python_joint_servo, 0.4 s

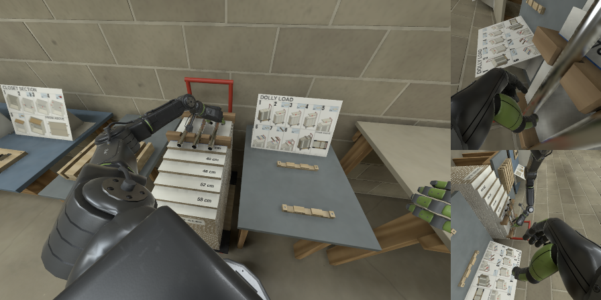R joints 95 82 -78 127 139 -46 -97, 384 -163 385, 64 45 -63, -44 88 17, 57, tips 15 11 124, 21 83 125, 3 82 126, -12 82 122, -28 84 110. L joints 38 67 -34 73 96 -46 -84, 573 505 156, 50 30 -81, -52 85 0, 29, tips 16 -16 124, 15 -77 125, 6 -44 74, -10 -40 66, -22 -39 59. Torso joints 364. Base. Head 39 46. Camera 84 52 634, 54 44 -72, 63 -78 0
right.servo_j([1.654, 1.432, -1.360, 2.210, 2.422, -0.805, -1.685])
right.gripper.move(0.057)
right.move_thumb(0.015, 0.011, 0.124)
right.move_index(0.021, 0.083, 0.125)
right.move_middle(0.003, 0.082, 0.126)
right.move_ring(-0.012, 0.082, 0.122)
right.move_little(-0.028, 0.084, 0.110)
left.servo_j([0.671, 1.161, -0.595, 1.274, 1.676, -0.810, -1.473])
left.gripper.move(0.029)
left.move_thumb(0.016, -0.016, 0.124)
left.move_index(0.015, -0.077, 0.125)
left.move_middle(0.006, -0.044, 0.074)
left.move_ring(-0.010, -0.040, 0.066)
left.move_little(-0.022, -0.039, 0.059)
torso.move(0.364)
base.move(0.000, 0.000, 0.000)
head.move(0.680, 0.799)

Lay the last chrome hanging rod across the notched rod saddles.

right.servo_j([1.656, 1.432, -1.358, 2.209, 2.423, -0.808, -1.682])
right.move_thumb(0.016, 0.010, 0.124)
right.move_ring(-0.012, 0.083, 0.122)
right.move_little(-0.027, 0.084, 0.110)
left.servo_j([0.563, 1.447, -0.605, 1.603, 1.744, -0.685, -1.260])
left.gripper.move(0.030)
left.move_index(0.015, -0.078, 0.125)
left.move_little(-0.022, -0.040, 0.059)
torso.move(0.363)
base.move(0.000, 0.000, 0.001)
